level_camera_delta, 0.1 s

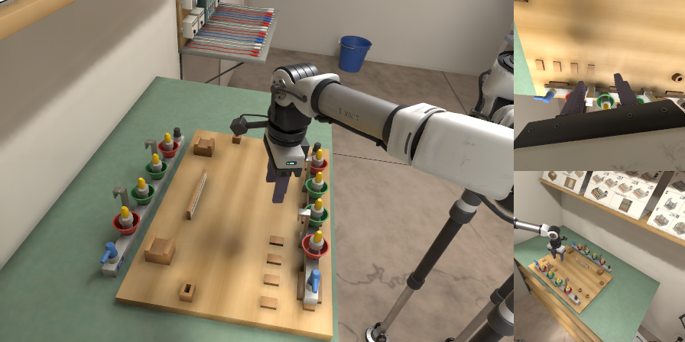R 79 493 544, -3 100 0, -18 -1 98, 50. Base. Camera 652, 6 64 77, 100 -9 0

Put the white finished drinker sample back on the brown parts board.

R451504519500475500500 B500500500
